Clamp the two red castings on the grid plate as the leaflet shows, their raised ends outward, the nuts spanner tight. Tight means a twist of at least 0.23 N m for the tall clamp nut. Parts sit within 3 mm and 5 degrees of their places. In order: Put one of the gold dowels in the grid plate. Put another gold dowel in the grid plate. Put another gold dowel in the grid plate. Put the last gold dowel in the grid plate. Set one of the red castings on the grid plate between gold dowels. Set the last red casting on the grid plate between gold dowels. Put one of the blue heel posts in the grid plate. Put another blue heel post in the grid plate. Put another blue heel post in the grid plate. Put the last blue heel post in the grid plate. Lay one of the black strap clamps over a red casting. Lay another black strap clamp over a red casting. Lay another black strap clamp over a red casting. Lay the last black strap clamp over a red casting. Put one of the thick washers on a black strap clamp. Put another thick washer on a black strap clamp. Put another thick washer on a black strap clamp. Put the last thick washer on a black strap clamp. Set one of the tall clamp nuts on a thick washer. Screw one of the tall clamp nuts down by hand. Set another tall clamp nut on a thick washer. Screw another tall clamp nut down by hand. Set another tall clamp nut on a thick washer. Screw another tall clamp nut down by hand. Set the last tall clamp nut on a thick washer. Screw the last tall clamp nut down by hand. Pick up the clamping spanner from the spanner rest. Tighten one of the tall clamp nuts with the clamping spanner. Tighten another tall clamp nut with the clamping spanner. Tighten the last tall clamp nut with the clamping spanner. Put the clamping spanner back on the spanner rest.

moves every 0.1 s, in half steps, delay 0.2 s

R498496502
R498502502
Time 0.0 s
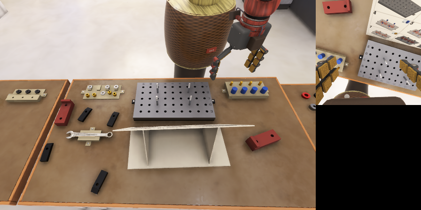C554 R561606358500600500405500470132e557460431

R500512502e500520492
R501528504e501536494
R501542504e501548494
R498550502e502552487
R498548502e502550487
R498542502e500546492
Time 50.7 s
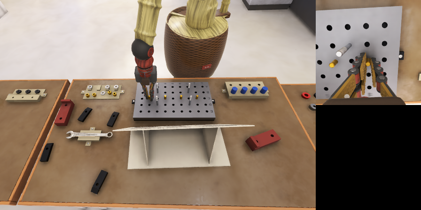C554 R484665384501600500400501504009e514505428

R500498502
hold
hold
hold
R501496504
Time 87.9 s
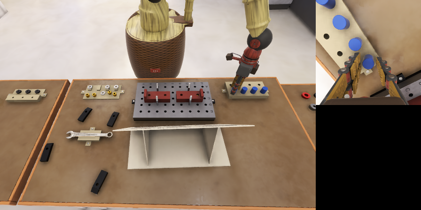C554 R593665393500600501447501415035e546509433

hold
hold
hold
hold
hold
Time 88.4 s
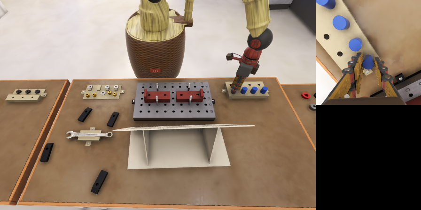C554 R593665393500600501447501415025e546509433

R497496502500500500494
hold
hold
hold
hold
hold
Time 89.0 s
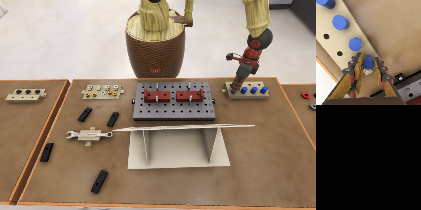C554 R593665393500600501447501415024e546509433

R499474503
R498446504
R493414504497502499500
R484398505500506500500
R465396507500510500500
R442408511501512502500
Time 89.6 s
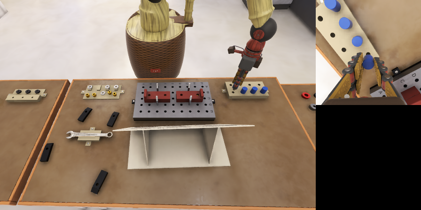C554 R592653393501600500446500416024e542503437

R416436515501512502500
R400462519501512502500
R389484521501512502500
R388492522501512502500
R388498522501512502500
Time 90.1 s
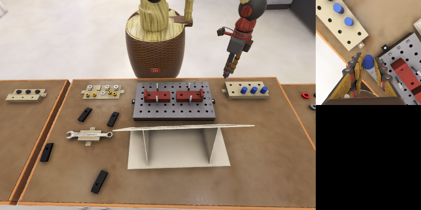C554 R574637396501600500438501421024e526489446

R388500522499512503500
R387504520499512503500
R391514520499512503500
R411538518501510502500
R438562513501508502500
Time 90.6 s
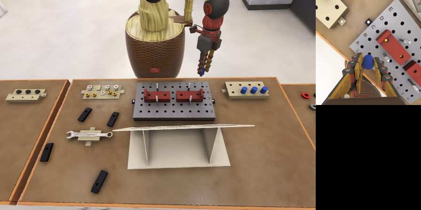C554 R545637401501600500430501428024e511483453

R467572508
R489568502
R498552501
R498536504
R498516504
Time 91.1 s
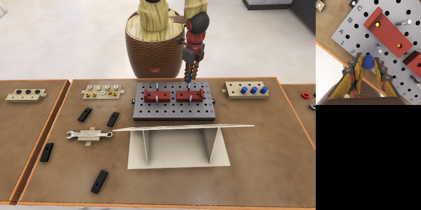C554 R535653402500600501427501432024e511489445

hold
hold
hold
R498500501
R498506504
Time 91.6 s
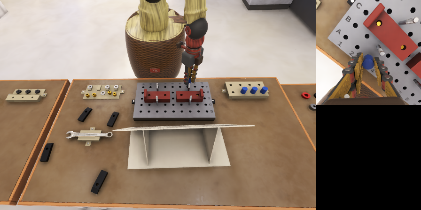C554 R535657402500600501427501432024e513492441

R496508505
R498508504
R498508501
R499508503
R498508501
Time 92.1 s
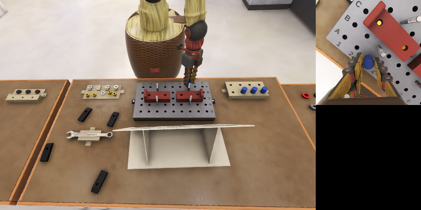C554 R534659403500600501427501432024e514493440

R498506501
R497508502
R499508503
R499508503
hold
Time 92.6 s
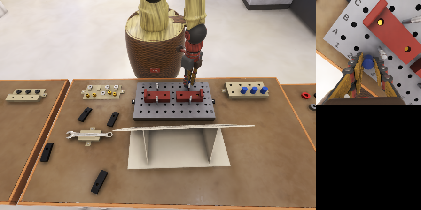C554 R534663403500600501427501432024e515495437

R497500502
hold
hold
R498496501
hold
hold
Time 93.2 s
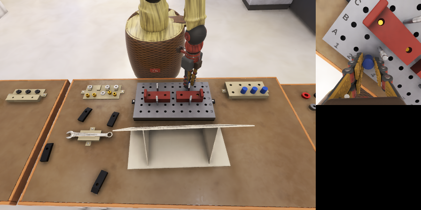C554 R535663403500600501427501432024e515496436

hold
hold
hold
hold
hold
R498496501500500500511
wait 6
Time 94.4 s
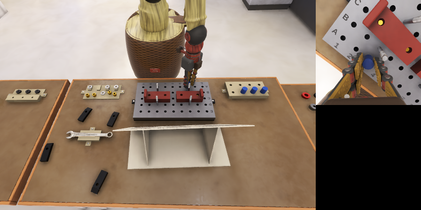C554 R535663403500600501427501432024e515496436

hold
R498498504
hold
hold
R498482504
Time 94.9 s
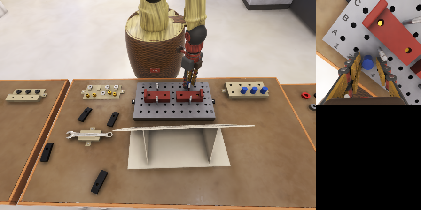C554 R535663402500600501427501432035e515496436

R498462504
R499434503
R505414501497498499500
R533416497498496501500
R568436490500492500500
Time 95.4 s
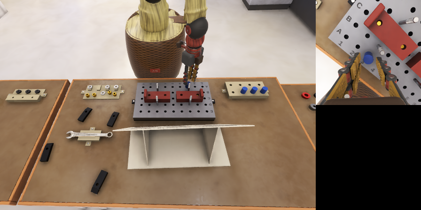C554 R535654403500600501427501432035e513492442

R595464484503490501500
R604484480502488499500
R607494481502488499500
R606496484499488498500
R606494487499490498500
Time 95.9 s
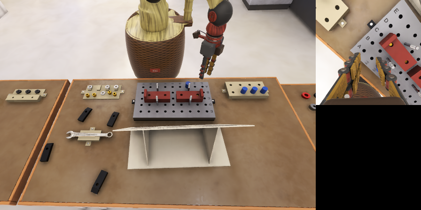C554 R555643399500600500433500426035e516487448

R606496487501490497500
R606496484501490497500
R606498484501488497500
R603500486499488498500
R599506486499490498500
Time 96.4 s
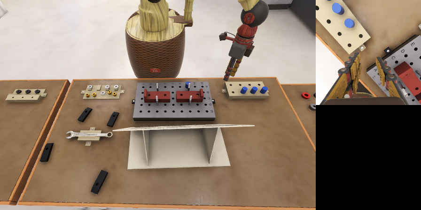C554 R579643396499600500439500421035e531493443

R583514488499492498500
R562524491501492497500
R538528494
R518528499
R504518502
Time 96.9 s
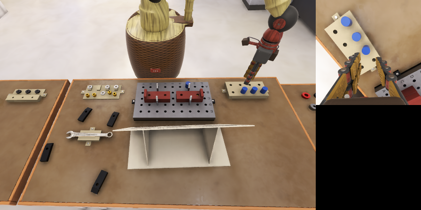C554 R604647392499600501447500415035e545501439

R498506504
hold
hold
R498510501
R499526503
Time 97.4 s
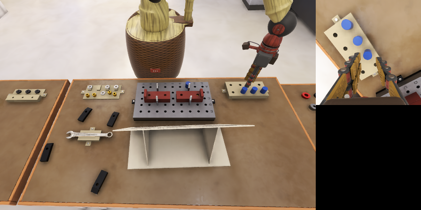C554 R605651392500600501447501415035e547504437

R500540504
R500544504
R498542504
R498536504
R498524501
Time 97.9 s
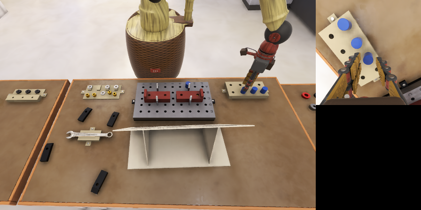C554 R606660392500600501447501415035e550509435

R497514502
R497506502
hold
hold
hold
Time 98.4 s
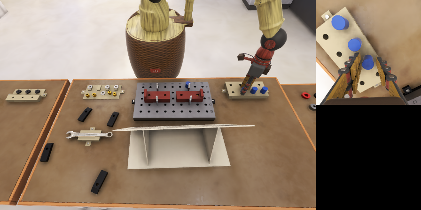C554 R605665392500600501447501415035e553513433

R499496503500498500484
hold
hold
hold
hold
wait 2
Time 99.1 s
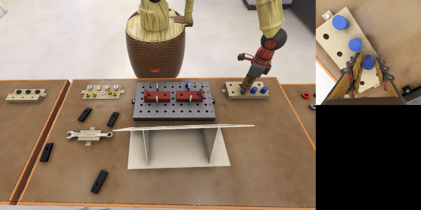C554 R606665392500600501448501415025e553513433

R498496501499500498494
hold
hold
hold
hold
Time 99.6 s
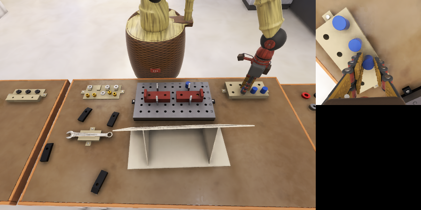C554 R606665392501600500448501415024e553513433

R497472502
R495444503
R492410502498502501500
R482394506498504501500
R460394507501506502500
R432410510503508501500
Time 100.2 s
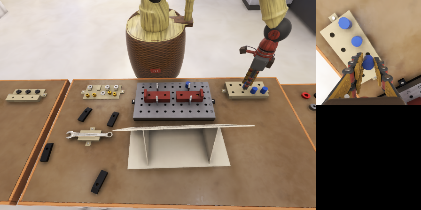C554 R605653392501600500447500415024e549507436

R407440511501508502500
R392466514501506502500
R385488517501506502500
R382494516501508502500
R382498516499508503500
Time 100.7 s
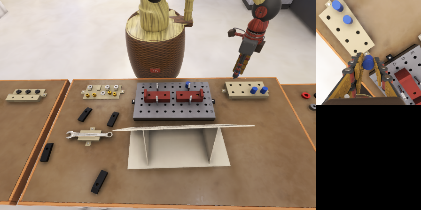C554 R584637395501600500442501419024e532492444

R382498516499508503500
R380498517501506502500
R381496514501506502500
R379498515499508503500
R382498516499508503500
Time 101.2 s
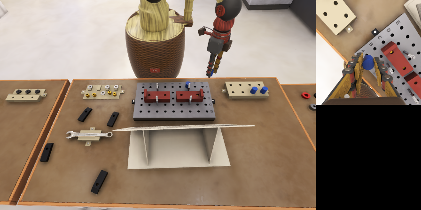C554 R555637398501600501437501422024e516485450

R382498516499508503500
R382496516499506503500
R382498516499506503500
R380500517500508504500
R382504516500508504500
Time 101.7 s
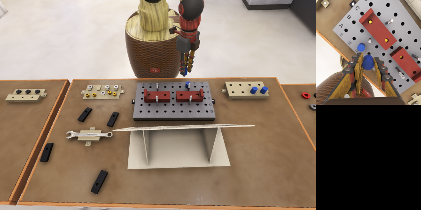C554 R528637400502600500432501426024e502482456

R386512516499508503500
R403536513499506503500
R427560510
R459572505500502504500
R485570502
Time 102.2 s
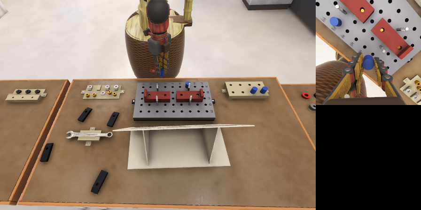C554 R498642404502600500428501431024e493481458

R498556501
R501538502
R499518503
hold
hold
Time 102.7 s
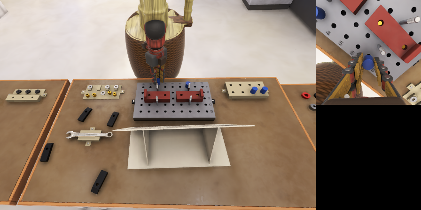C554 R495658404500600500427500431024e492490443

hold
hold
hold
R498498501
R498498501
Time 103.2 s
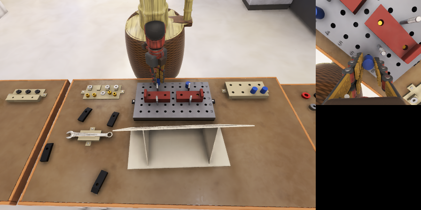C554 R495658404500600500427500431024e492490442

hold
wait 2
R498502501
R498506501
R498508501
R498508501
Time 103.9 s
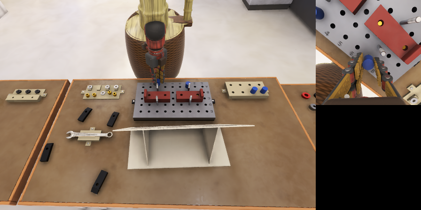C554 R495658404500600500427500431024e492491441

R498508501
R498510501
R498508501
R498508501
R498508501
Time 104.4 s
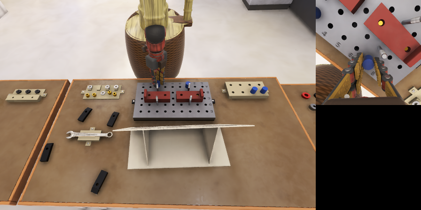C554 R495662404500600500427500431024e493493438

R498508501
R498504501
hold
hold
R498496501
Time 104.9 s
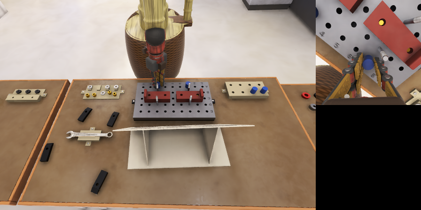C554 R495664404500600500427500431024e493494436

hold
hold
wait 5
R499498503500500500511
hold
hold
